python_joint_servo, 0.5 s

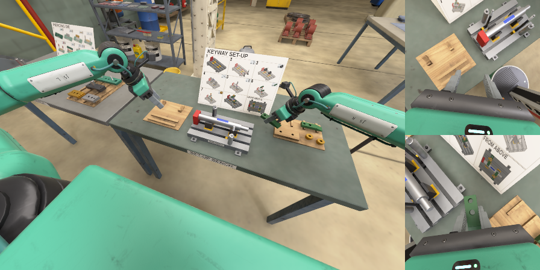R joints 88 36 -96 91 -90 55 -5, 687 -95 87, 24 40 -88, 86 -51 0, 28. L joints 102 83 -95 120 -82 70 -8, 509 375 191, 30 -30 -90, -71 -71 0, 55. Torso joints 635. Base. Camera 127 29 560, 59 23 -78, 36 -93 0
right.servo_j([1.529, 0.628, -1.668, 1.580, -1.563, 0.960, -0.091])
right.gripper.move(0.028)
left.servo_j([1.780, 1.450, -1.662, 2.103, -1.437, 1.219, -0.136])
left.gripper.move(0.055)
torso.move(0.635)
base.move(0.000, 0.000, 0.000)

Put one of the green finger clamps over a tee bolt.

right.servo_j([1.608, 0.417, -1.716, 1.633, -1.841, 1.032, 0.656])
right.gripper.move(0.000)
left.servo_j([1.775, 1.452, -1.666, 2.106, -1.443, 1.211, -0.136])
torso.move(0.638)
